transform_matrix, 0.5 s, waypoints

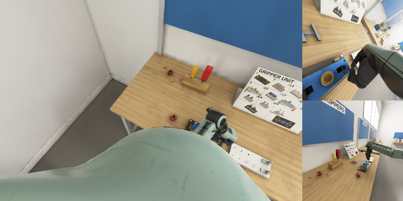R 423 -320 74, -22 2 -98, 19 -98 -7, 0, tips 22 41 129, 25 64 132, 8 55 76, -13 51 67. Base. Camera 95 16 942, 49 12 -86, 24 -97 0
matrix: 0.958 0.188 -0.215 0.423 0.198 -0.980 0.024 -0.320 -0.207 -0.066 -0.976 0.074; gripper: 0.000; thumb: 0.022 0.041 0.129; index: 0.025 0.064 0.132; middle: 0.008 0.055 0.076; ring: -0.013 0.051 0.067
base: 0.000 0.000 0.000

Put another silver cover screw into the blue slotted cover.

matrix: 0.958 0.188 -0.215 0.425 0.198 -0.980 0.024 -0.321 -0.207 -0.066 -0.976 0.064; thumb: 0.023 0.049 0.125; index: 0.026 0.056 0.127; middle: 0.008 0.054 0.076
